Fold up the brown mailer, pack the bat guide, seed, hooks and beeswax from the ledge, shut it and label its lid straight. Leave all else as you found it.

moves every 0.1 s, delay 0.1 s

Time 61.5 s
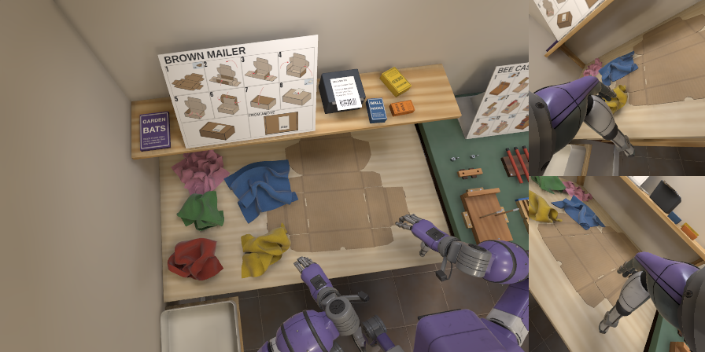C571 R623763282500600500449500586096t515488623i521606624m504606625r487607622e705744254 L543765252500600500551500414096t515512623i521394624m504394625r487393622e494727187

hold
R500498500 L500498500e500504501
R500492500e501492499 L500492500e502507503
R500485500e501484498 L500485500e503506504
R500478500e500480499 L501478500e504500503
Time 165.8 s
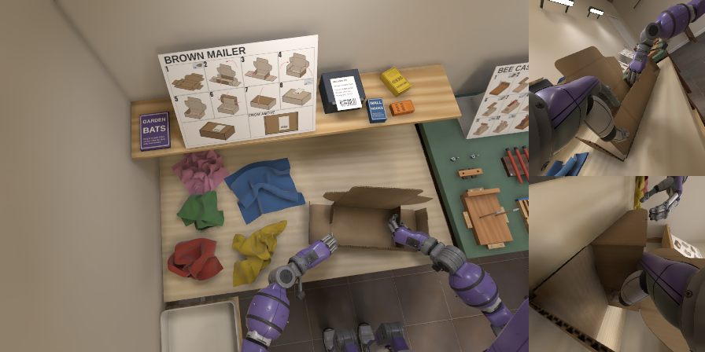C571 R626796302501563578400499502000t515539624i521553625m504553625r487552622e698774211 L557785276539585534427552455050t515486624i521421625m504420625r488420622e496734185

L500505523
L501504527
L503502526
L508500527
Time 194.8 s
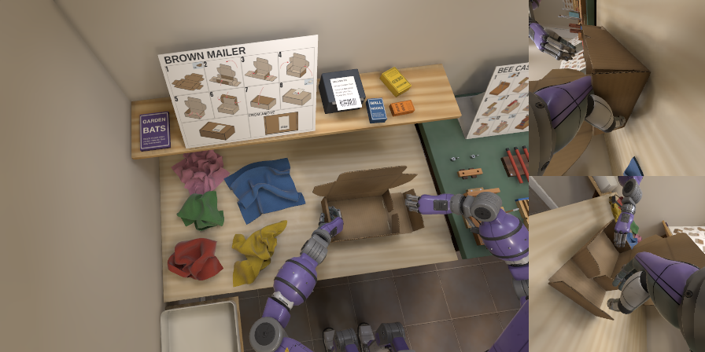C571 R640775315493593536401496491027t515526624i521568625m504567625r487567622e704750243 L561796308484566573402495483005t518462623i520442625m504441624r487442621e507742210

R511505503
hold
hold
hold
hold
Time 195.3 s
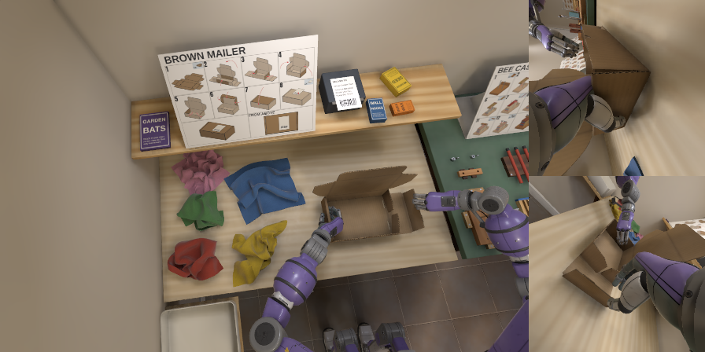C571 R645777316492595530401494491026t515527624i521568625m504567625r487567622e705749244 L561796308484566573402495483005t518462623i520442625m504441624r487442621e507742210

hold
R499501502
hold
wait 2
R492497498498505504500t500494500i500505500m500506500r500506500
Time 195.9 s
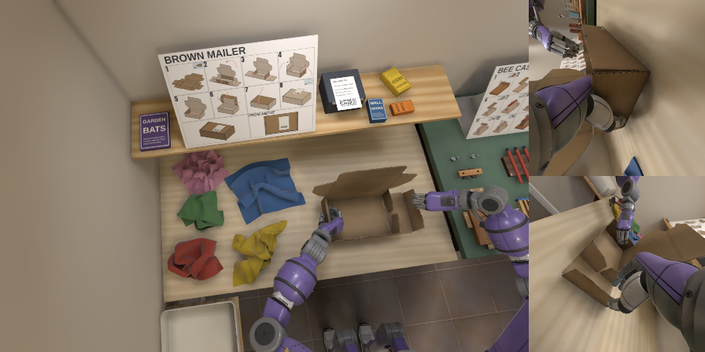C571 R645777316492595530401495491026t515527624i521568625m504567625r487567622e705749244 L561796308484566573402495483005t518462623i520442625m504441624r487442621e507742210

R484495495497511509500t500488500i500511500m500511500r500512500
R480495493496514511500i500511500m500511500
R481495493496514511500
R481495494496514512500e497515487
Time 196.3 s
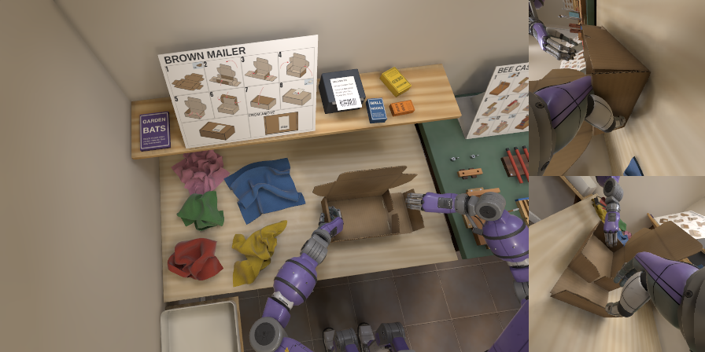C571 R639776314486595528401484505044t515517624i521577626m504577625r487578622e705752241 L561796308484566573402495483005t518462623i520442625m504441624r487441621e507742210

R482496493496514512500e496515486
R482496493496514511500
R482497493496514511500
R484502494496513511500
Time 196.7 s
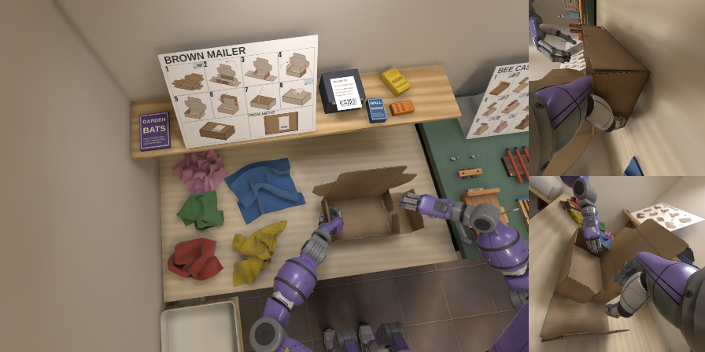C571 R630773310475593526410467529050t515515624i521579626m504579625r487579622e704757236 L561796308484566573402495483005t518462623i520442625m504441624r487442621e507742210

R488509495497512510500
R490527497498508506500
R489541498499503501500
R477534501498500495500
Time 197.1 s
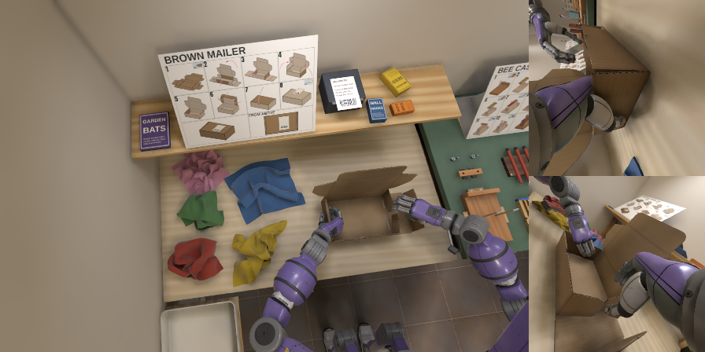C571 R625780308468591526420459543050t515515624i521579626m504579625r487579622e701764229 L561796308484566573402495483005t518462623i520442625m504441624r487442621e507742210

R464519503496499491500
R460508500494500488500
R466505494493500487500
R472503488493500488500
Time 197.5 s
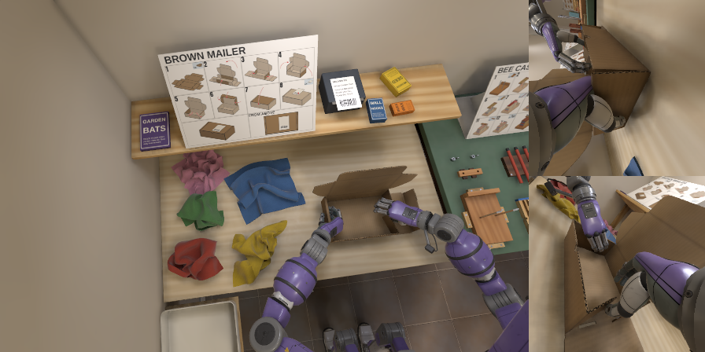C571 R611788307481596520415473545050t515514624i521579626m504579625r487579622e691767234 L561796308484566573402495483005t518462623i520442625m504441624r487441621e507742210

R476503483494500488500
R482503480494500489500t500500501
R486503480494500490500
R493502488496500493500
